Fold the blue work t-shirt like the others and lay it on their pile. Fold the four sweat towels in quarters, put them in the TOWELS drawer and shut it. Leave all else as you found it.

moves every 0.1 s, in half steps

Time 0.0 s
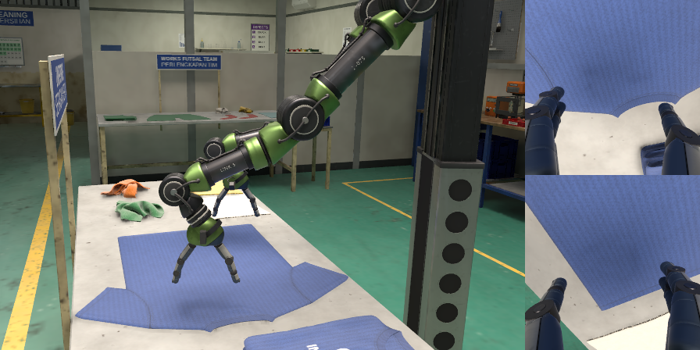C514 R478636669500600500400500503126t500425646i512574647m488574647e541548669 L466636538500600500600500497126t500575645i512426647m488426647e524537550

R502498500 L504496501
B502497502
B507488507
B513476514
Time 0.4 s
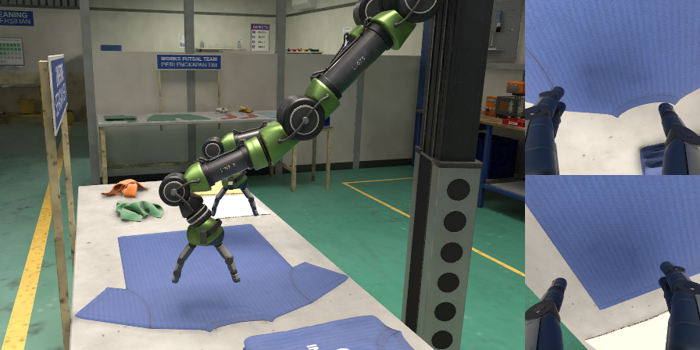C514 R476635670500600501400500502126t500425646i512574647m488574647e539548671 L466636539500600501600500498126t500575645i512426647m488426647e523537551

B519466521
B525457527
B529450531
R500500504 B531446533
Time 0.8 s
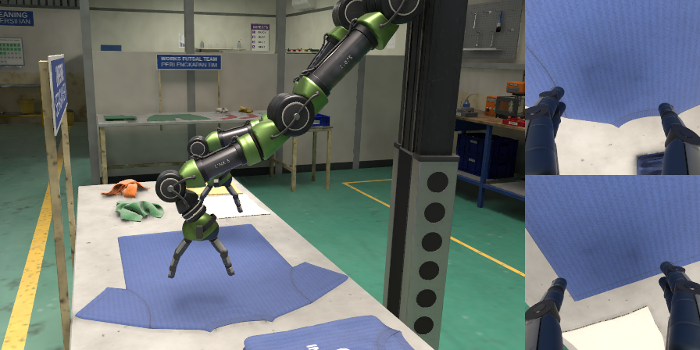C514 R460636679500600500400500494126t500425646i512574647m488574647e525547683 L462636548500600500600500506126t500575645i512426647m488426647e518537563

B532446533
B531448532
B528452530
B524459526
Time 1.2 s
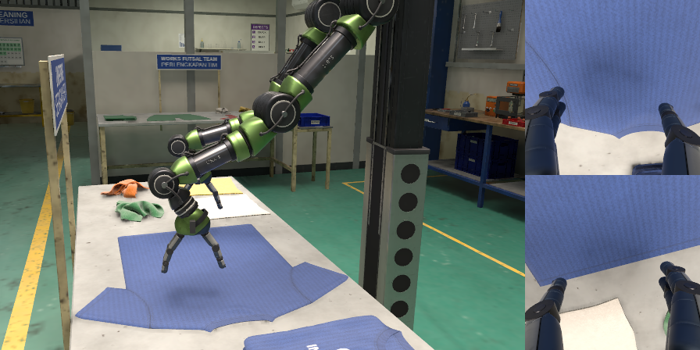C514 R442636687500600500401500484126t500425646i512574647m488574647e506548698 L456636557500600500599500516126t500575645i512426647m488426647e511537577

B519468520
L506498496 B512478514
B506490507
hold
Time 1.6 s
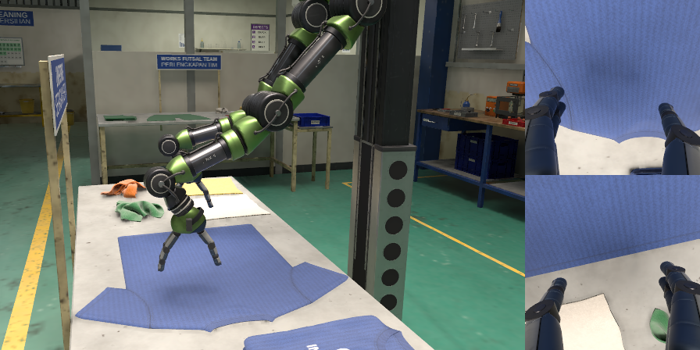C514 R435636690501600500402500481126t500425646i512574647m488574647e498548703 L453636559500600500598500519126t500575645i512426647m488426647e507537583

hold
hold
hold
hold
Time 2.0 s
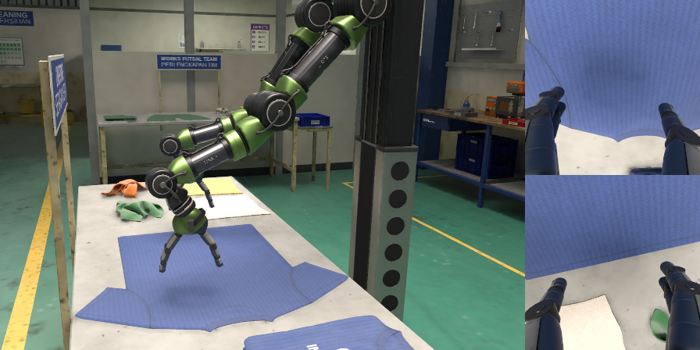C514 R436636688500600500402500481126t500425646i512574647m488574647e497548703 L454636558500600500598500519126t500575645i512426647m488426647e507537582

R496500504500494500500t500502500i500498500m500498500 L497496506498506500500t500497500i500503500m500503500
R496498500500490502500t500511500i500489500m500489500 L498496504498510502500t500489500i500511500m500511500
R495496493500484502500t500512500i500488500m500488500 L498496502500516502500t500488500i500512500m500512500
R493496491500480502500t500511499i500489499m500489499 L498496502500522502500t500489500i500511500m500511500
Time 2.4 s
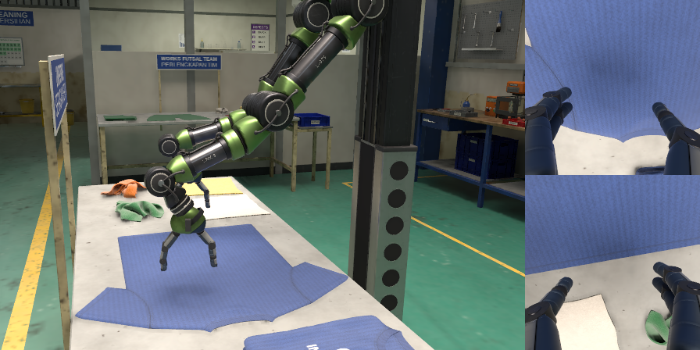C514 R435636688500600500403500475110t500436646i512563647m488563647e497548702 L453636559500600500599500513111t500564646i512437647m488437647e507537583

R489496491502474502500t500510499i500490499m500490499 L496496502498526502500t500489500i500511500m500511500
R487498491502470504500t500511500i500489500m500489500 L494496503498530502500t500489500i500511500m500511500
R483498490502466504500t500512500i500488500m500488500 L491496505496534502500t500489500i500511500m500511500
R483498490502464504500t500513500i500487500m500487500 L489496505496538504500t500489500i500511500m500511500
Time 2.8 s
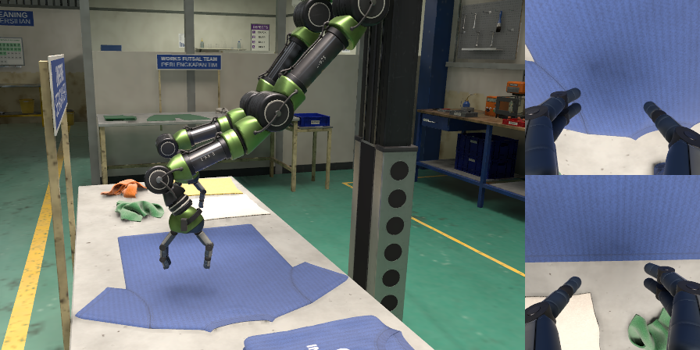C514 R432636686498600501410498457085t500449646i512550647m488550647e495546700 L451636559498600499600501494086t500552646i512449647m488449647e506537585

R479498488502460504500t500512500i500488500m500488500 L487496505496540504500t500489500i500511500m500511500
R479496486502458504500t500512500i500488500m500488500 L487496505496544504500t500489500i500511500m500511500
R479496486504456504500t500512500i500488500m500488500 L486494503496544504500t500489500i500511500m500511500
R479496486503456506500t500503500i500498500m500498500 L488496503496546504500t500489500i500511500m500511500
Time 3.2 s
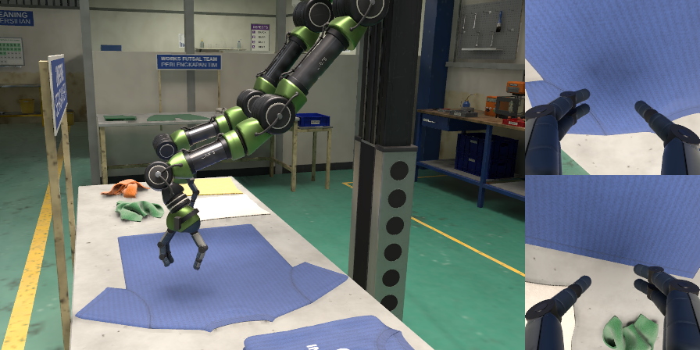C514 R428636684495600501423497436056t500463646i512536647m488536647e493544697 L448635559496600497595503469060t500539646i512462647m488462647e508540588

R477496486501454506500t500512498i500491499m500491499 L485496505496546504500t500493499i500505499m500505499
R479498486502454504500t500502500i500499500m500499500 L485496505496546504500t500497500i500503500m500503500
R477496486502454504500t500511498i500491499m500491499 L485496505496546504500t500494499i500505499m500505499
R479498486504456504500t500500501i500498501m500498501 L485496505496546504500t500486497i500511498m500511498
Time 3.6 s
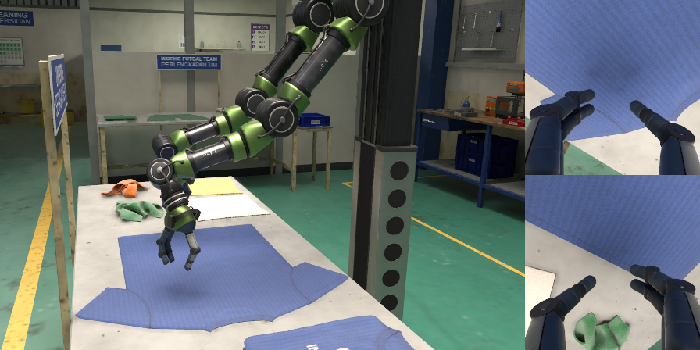C514 R423635681493600500443496418044t500470644i512531646m488531646e492543694 L445635560493600497583504444046t500532645i512468646m488468646e511542591

R477496486501456506500t500507499i500495499m500495499 L486496503496546504500t500497500i500502500m500502500
R477496486501456506500t500497501i500501500m500501500 L486496503498546504500t500503501
R477496486501454506500i500501500m500501500 L485496505498546504500
R479498486501454506500 L485496505495546506500
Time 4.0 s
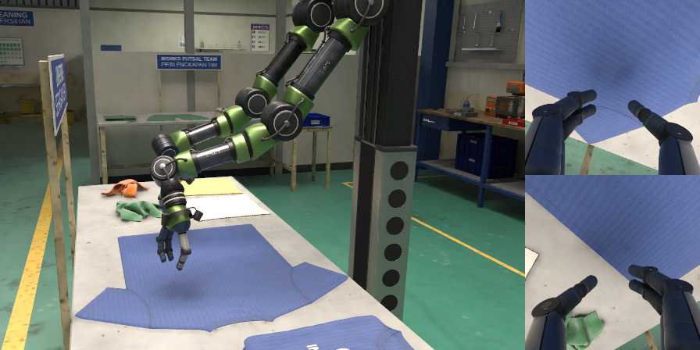C514 R419635679490599499468496406044t500469645i512530646m488530646e492542692 L442635560490600498564504423045t500531646i512470646m488470646e514545593

R479498488501454506500 L485498505495546506500
R477496488501456506500 L486496503495546506500
R477496488504456504500 L486496503496546504500
R477496486504456504500 L486496503496546504500
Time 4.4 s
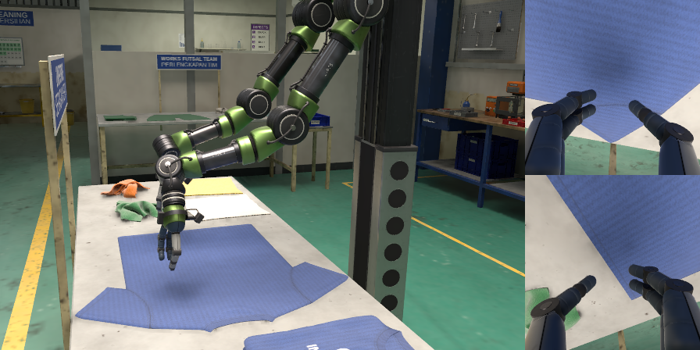C514 R415635676488599497494496400045t500468645i512531646m488531646e493543692 L439635561487599498540503409045t500532646i512469646m488469646e518548595

R477498486501454506500 L486498503496546504500
R479498486501456506500 L483496504496546504500
R481498488501458506500 L485496505496544504500
R481496488501460506500 L487496505498540504500
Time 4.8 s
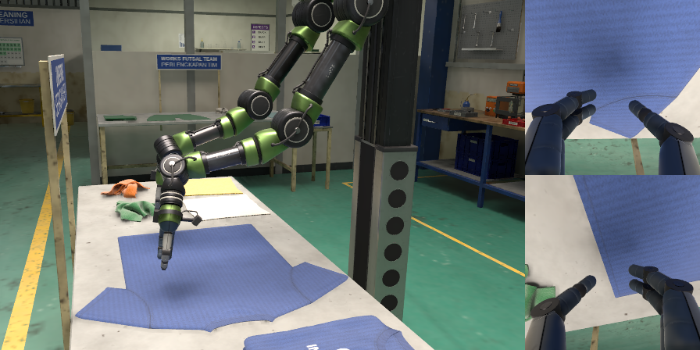C514 R411635674486599495520498402045t500468645i512531646m488531646e494544691 L436634561486599500514502401046t500532646i512469646m488469646e522550596

R481496490502462504500 L490498503498536504500
R483496490502466504500 L488496501498534504500
R485498492502470504500 L490498501498530504500
R489498493500474504500 L492498501498526504500
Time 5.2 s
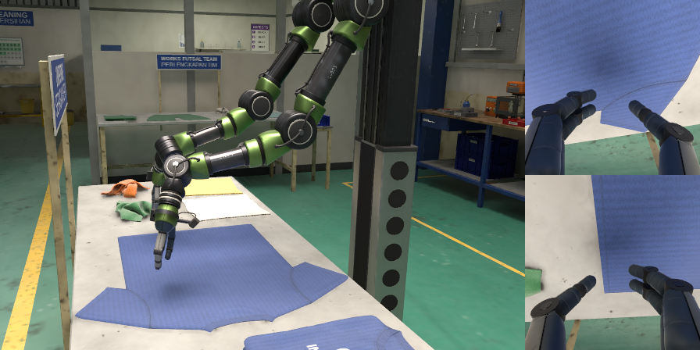C514 R407635672485599493540499408045t500468645i512531646m488531646e495544692 L434634561484599502494501400046t500532646i512469646m488469646e524551596

R490498495500480502500 L494498501498522504500
R494496495500484502500 L496496502498518502500
R496496498500490502500
R500498500500494502500
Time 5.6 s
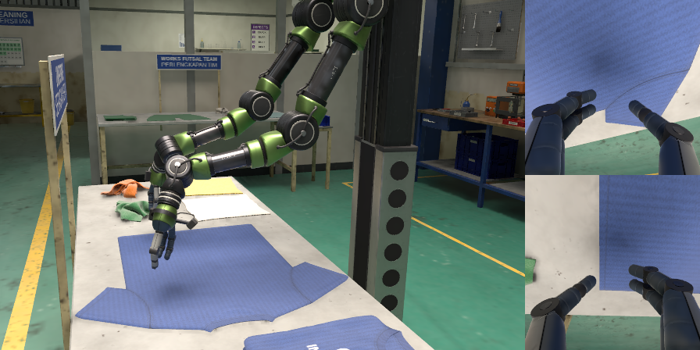C514 R406635671485599491548500412045t500468645i512531646m488531646e496544692 L433634562483599502485500401046t500532646i512469646m488469646e525552596

L502498502500502502500
hold
R502498500
hold
hold
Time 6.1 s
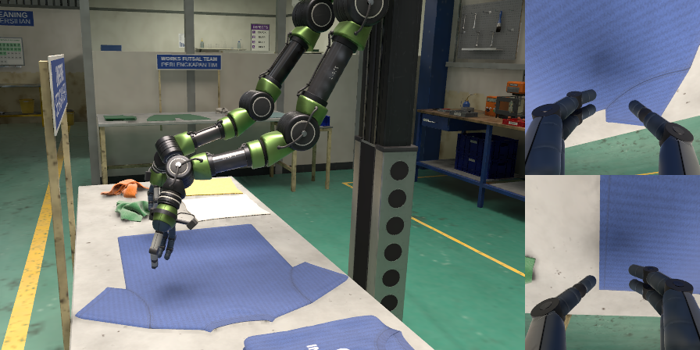C514 R406635671485598491548500412045t500468645i512531646m488531646e496545692 L433634562483598502484499401046t500532646i512469646m488469646e526552596

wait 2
R506496503 L504498500
L506496501
hold
R504498500
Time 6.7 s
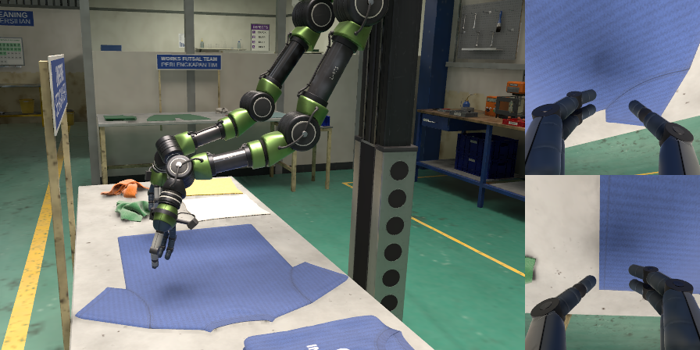C514 R406634671485598491548500412045t500468645i512531646m488531646e496545692 L433634562483598502484499401046t500532646i512469646m488469646e526552596

hold
hold
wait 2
R502496502
Re498506500 Le496504500
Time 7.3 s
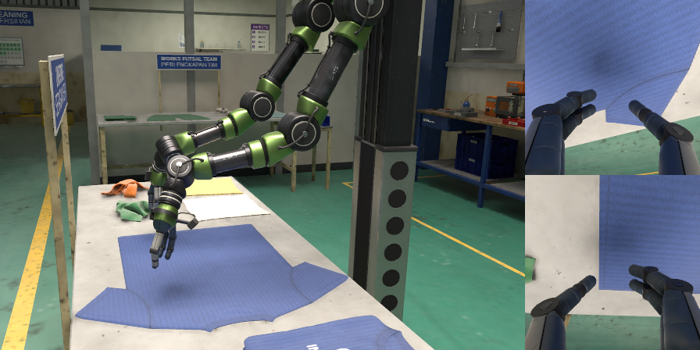C514 R406634671485598491548500412045t500468645i512531646m488531646e496545692 L433634562483598502484499401046t500532646i512469646m488469646e527552596

Re502514502 Le498512500
Re504522502 Le500518500
Re506526503 Le500522500
Re506530503 Le500526500
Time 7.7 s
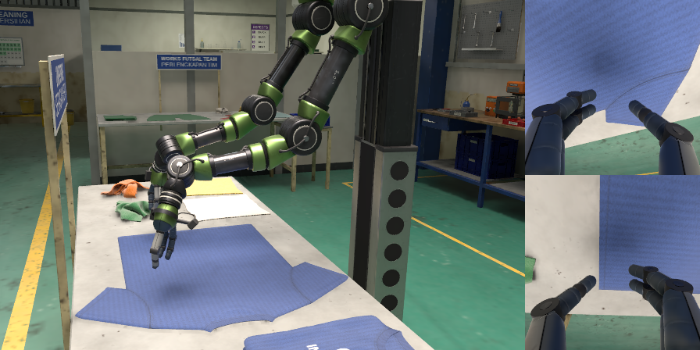C514 R406634671485598491548500412045t500468645i512531646m488531646e498549693 L433634562483598502484499401046t500532646i512469646m488469646e527555597

Re506534503 L500496500e502530500
Re508540503 Le502536500
Re508544503 L502496500e502540500
R502496500e508546503 Le504542500
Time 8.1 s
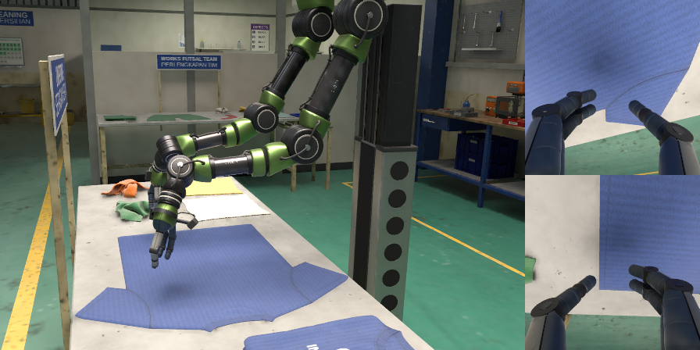C514 R406634671485598491548500412045t500468645i512531646m488531646e500556694 L433634562483598502484499401046t500532646i512469646m488469646e529562597

Re506548503 Le502544500
Re506550503 Le500548500
Re504554502 Le500550500
Re504554502 Le498552500
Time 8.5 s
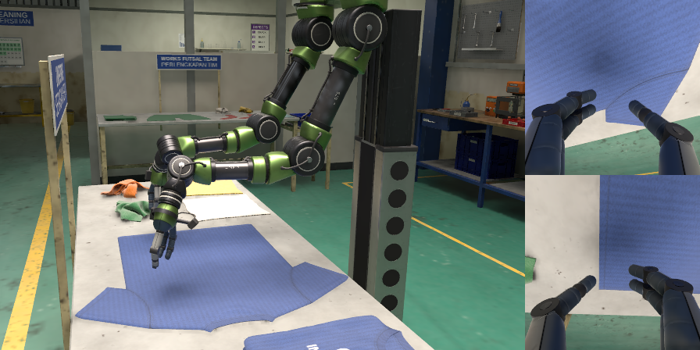C514 R406634671485598491548500412045t500468645i512531646m488531646e502565695 L433634562483598502484499401046t500532646i512469646m488469646e530570597

Re502554500 Le496552500
Re500552500 Le496550500
Re498550500 Le494548499
Re498548500 Le494548499
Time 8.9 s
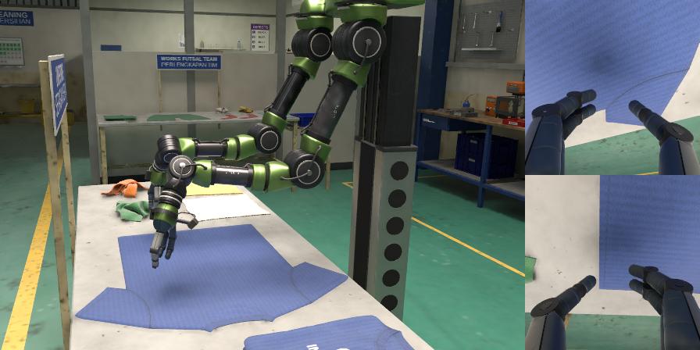C514 R406634671485598491548500412045t500468645i512531646m488531646e503574695 L433634562483598502484499401046t500532646i512469646m488469646e530579597

Re496548500 Le492548499
Re494548497 Le490548497
Re494548497 Le490548497
Re492548497 Le488546497
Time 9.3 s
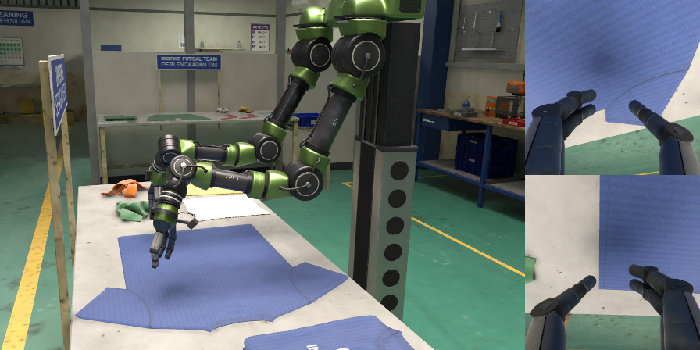C514 R406634671485598491548500412045t500468645i512531646m488531646e503583695 L433634562483598502484499401046t500532646i512469646m488469646e530588597

Re492546497 Le488546497
Re490546497 Le486544497
Re490544495 Le486544497
Re488544495 Le484544496
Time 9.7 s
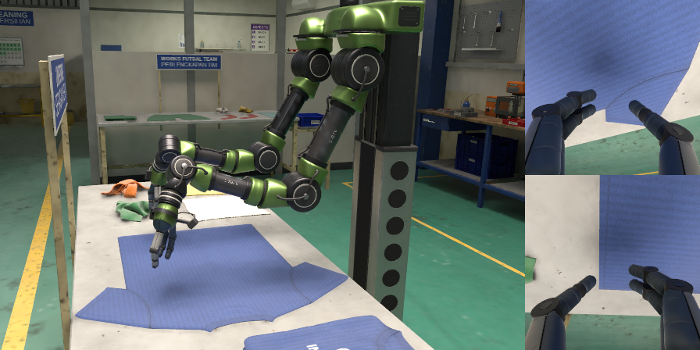C514 R406634671485598491548500412045t500468645i512531646m488531646e502591695 L433634562483598502484499401046t500532646i512469646m488469646e529596597

Re488544495 Le484544496
Re488544495 Le482544496
Re486544495 Le482544496
Re486544495 Le480544496
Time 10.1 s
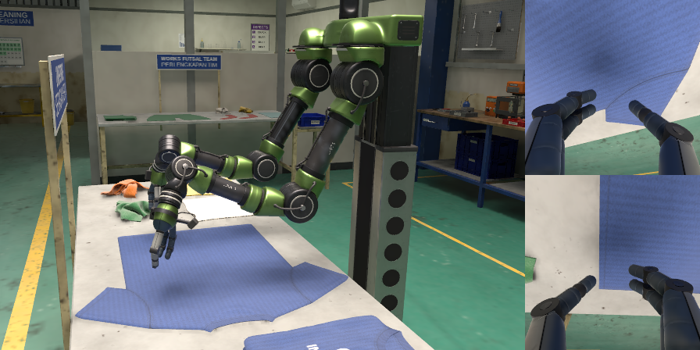C514 R406634671485598491548500412045t500468645i512531646m488531646e500599694 L433634562483598502484499401046t500532646i512469646m488469646e527604596

R502500502e486538495 Le482538496
Re488530495 L502500502e484530496
Re490522495 Le486524497
R502500500e490518495 Le488518497
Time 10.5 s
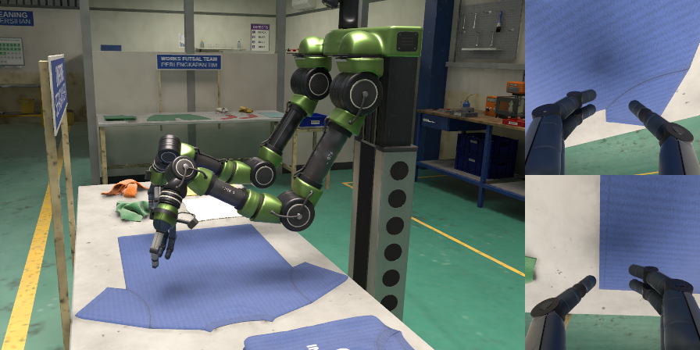C514 R406634671485598491548500412045t500468645i512531646m488531646e499606693 L433634562483598502484499401046t500532646i512469646m488469646e525610596

Re492516497 Le488516497
L502500500
Re494510497 Le492510497
hold
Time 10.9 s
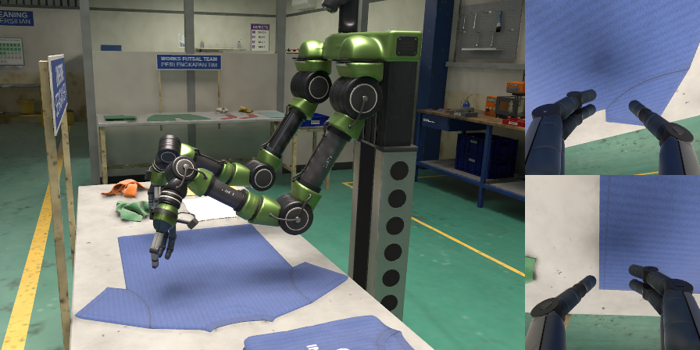C514 R406634671485598491548500412045t500468645i512531646m488531646e498608693 L433634562483598502484499401046t500532646i512469646m488469646e524613596

hold
hold
hold
R492502497 L488500497
R483506492 L473502491
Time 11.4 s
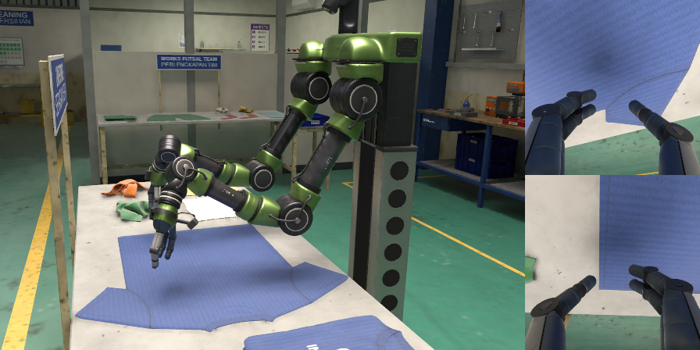C514 R406634671485598491548500412045t500468645i512531646m488531646e498608693 L433634561483598502484499401046t500532646i512469646m488469646e523613595

R467510485 L455504486500502500500
R458514480 L441510482
R452518477 L432516479500502500500
R450522477 L428522477500502500500
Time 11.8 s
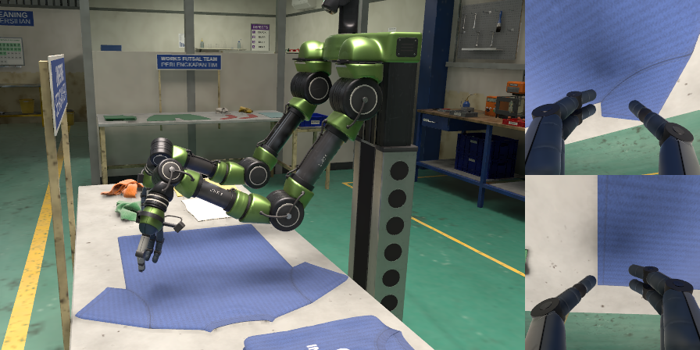C514 R399637668485599492548500412045t500468645i512531646m488531646e492604690 L423636559483599503483500401046t500532646i512469646m488469646e516608593

R452528479 L428526477500504500500
R454532479 L432530477
R458534482 L434534479500504502500
R462536482 L437538482500504502500
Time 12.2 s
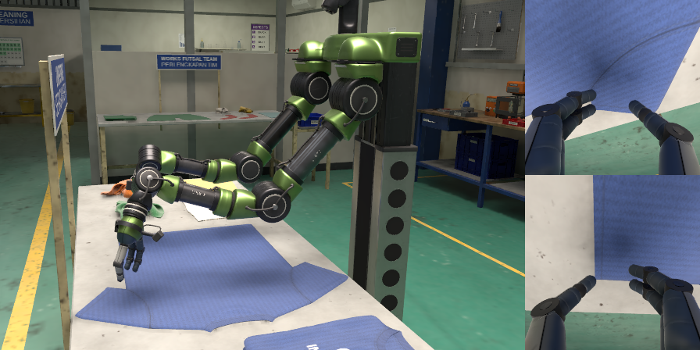C514 R390642664485599492548500412045t500468645i512531646m488531646e486598688 L411641554484599503481500402046t500532646i512469646m488469646e506601591

R465538485 L441540482
R469540487 L445542485500504502500
R475542489 L453546485
R481542492 L461546488500504502500
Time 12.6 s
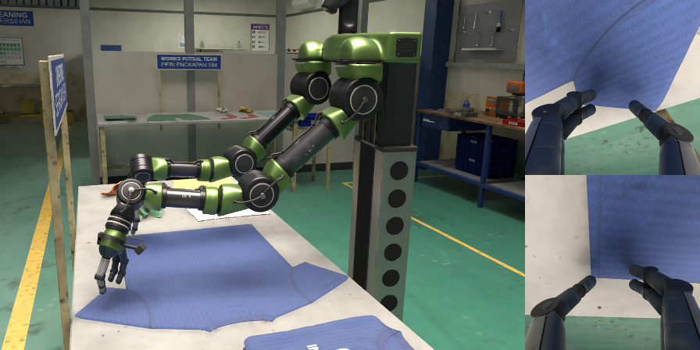C514 R384649661485599492548500412045t500468645i512531646m488531646e481593685 L400649551484599504479500402046t500532646i512469646m488469646e498592588

R486538495 L471542491
R490530497 L480534494
R496518500 L490520499
R500508500 L498508500
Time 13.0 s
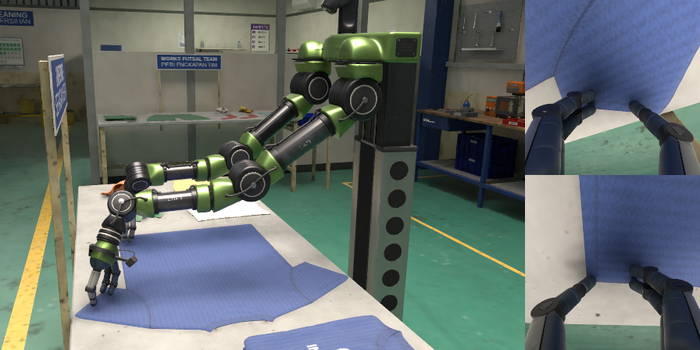C514 R382655660485599492548500412045t500468645i512531646m488531646e478589684 L396656550484599504478500402046t500532646i512469646m488469646e492585586

hold
hold
hold
R502502502 L504502502
R502504502 L504506502
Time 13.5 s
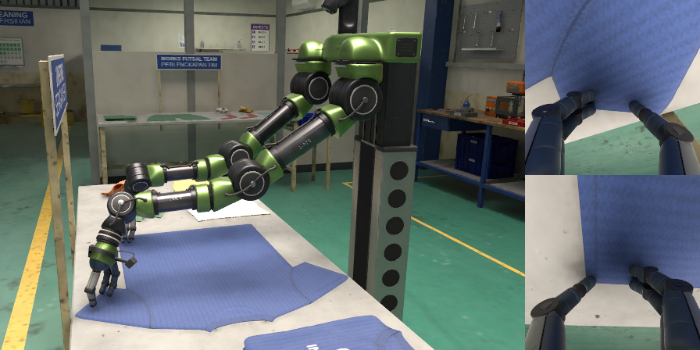C514 R382656660485598491548500412045t500468645i512531646m488531646e478589684 L396656550483598504478500402046t500532646i512469646m488469646e492585586

R504504502
hold
hold
hold
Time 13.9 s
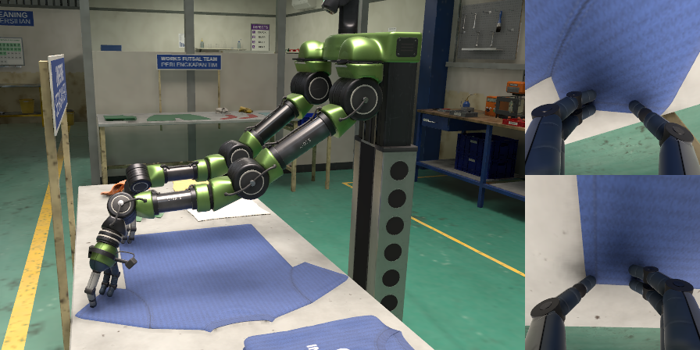C514 R382656660485598491548500412045t500468645i512530646m488531646e478588684 L396656550483598504478500402046t500532646i512470646m488469646e491584586

R502504502 L504504500i500499501
R502506502i500501501 L504508500
hold
Li500499501
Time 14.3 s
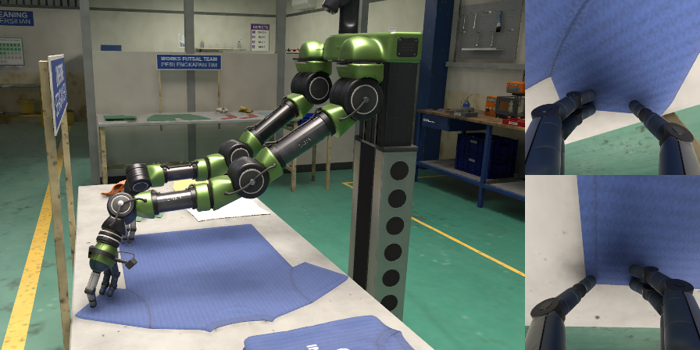C514 R382656660485598491548499412046t500468645i512531646m488531646e477588684 L396656550483598504478500402046t500532646i512469646m488469646e491584586

Ri500501501
Rt500499500
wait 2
R502506500502500496500 L504506502500502498500
R502506500503500492500 L504506502501502494500
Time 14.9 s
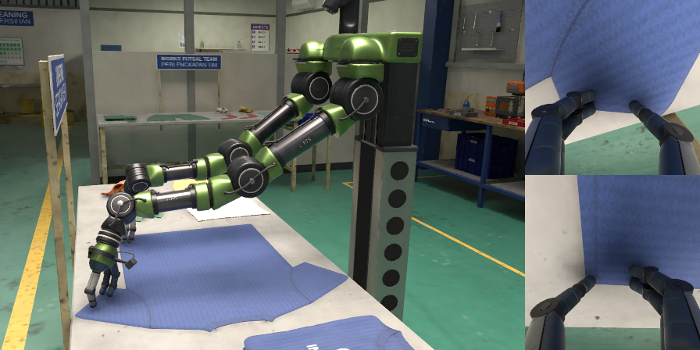C514 R382657660486599491548499413046t500468645i512531646m488531646e477587684 L396656550484599505477501403046t500532646i512470646m488469646e491583586

R502506500503500488500 L502506500501502492500t500501499
R502504502503500488500i500502501 L504506500501500492500i500498501
Li500498502
Ri500502501 L506504503t500501500
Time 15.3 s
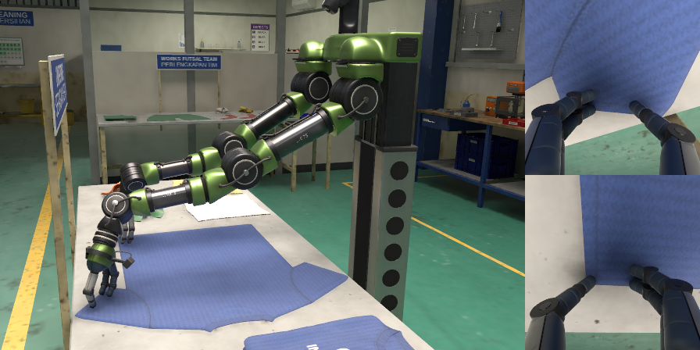C514 R381657660492599493548498412046t500468645i512531647m488531646e472580682 L395657550488599506477503403046t500532645i512469647m488469646e487577585

Rt500499501 L506504503500500498500
Lt500501501
hold
hold
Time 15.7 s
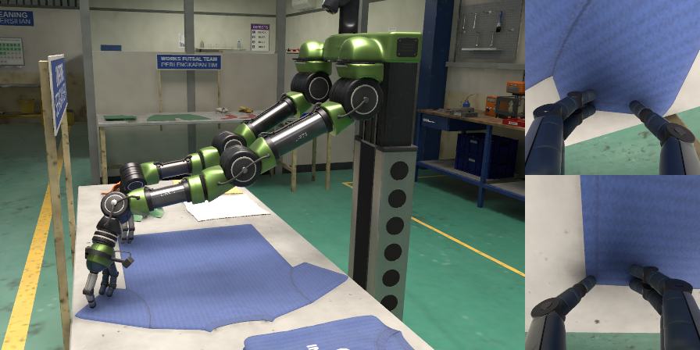C514 R381656660492599493548498412046t500468646i512531647m488531646e472580682 L395656550489599506477503403046t500532645i512469647m488469646e486575585

hold
R506504499t500505500i500495500m500495500 Lt500495500i500506500m500505500
Ri500494500
R508504497t500505500 Lt500495500i500506499
R508506497t500505500i500494499m500495500 Lt500495500i500506499m500505500
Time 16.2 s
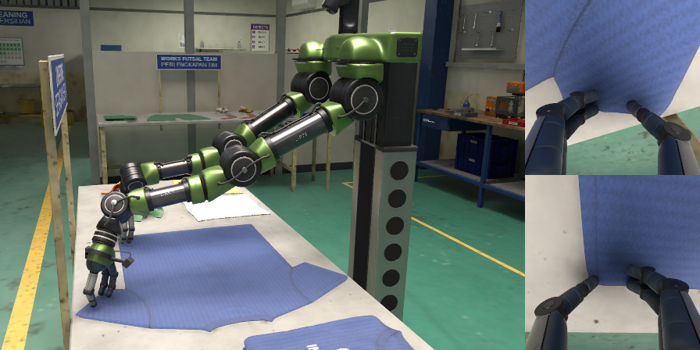C514 R382656659492599493548498412037t500473645i512527647m488526646e472580682 L395656550489599506477503403037t500528645i512473647m488474646e486575585

R508506497t500505500i500494499m500496500 Lt500495500i500506500m500505500
R508504497t500505500i500494500m500496500 Lt500495500
R508504497t500505500m500496500 Lt500495500i500505500m500505500
R508504497t500505500i500495500m500496500 Lt500496500i500505500m500504500
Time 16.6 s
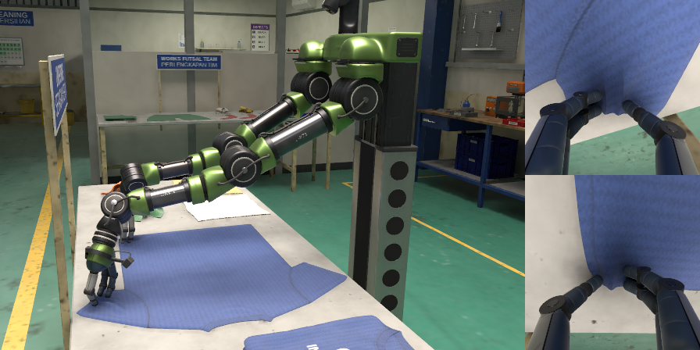C514 R382657658492599493548498413026t500479645i512522647m488521646e473581681 L395656550489599506477503403027t500522645i512478646m488479646e486575585

R508504497t500504500i500495500m500496500 Lt500496500i500505500m500504500
R508504497t500504500i500495500m500496500 Lt500496500i500505500m500505500
R508504497t500504500i500495500m500496500 Lt500496500i500504500
R506504497t500504500i500495500m500496500 Lt500496500i500504500m500505500
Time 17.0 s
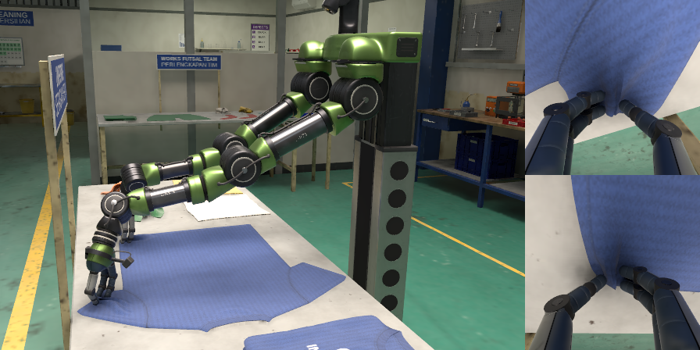C514 R383657657492599493548498413016t500484645i512517646m488517646e473581681 L395657550489599506477503403018t500517645i512482646m488484646e486575585

R506504497t500504500i500495500m500496500 Lt500496500i500504500m500505500
R506504497t500504500i500495500m500496500 Lt500496500m500505500
R508504499i500496500m500496500 Lt500496500i500504500m500505500
R508504499t500504500i500496500m500496500 Lt500496501m500505500
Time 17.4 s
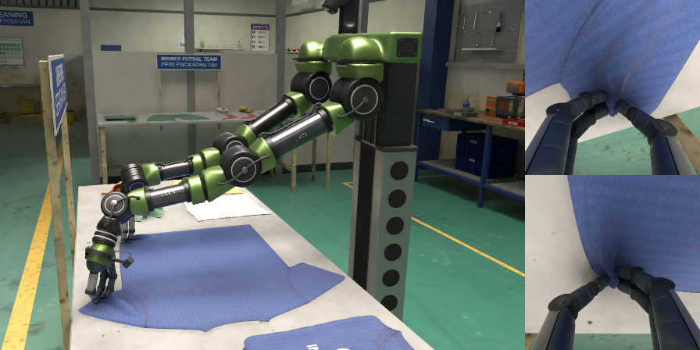C514 R383657657492599493548498412008t500488645i512513646m488513646e473581681 L395657550489599506477503403009t500512645i512485646m488489647e486575585

Ri500495500m500495500 Li500504501m500505500
Rt500504500m500495500 Lt500496501i500499501m500505500
Rt500504500i500496500m500495500 Lt500495500m500506499
Ri500495500m500495500 Lt500494500m500506499
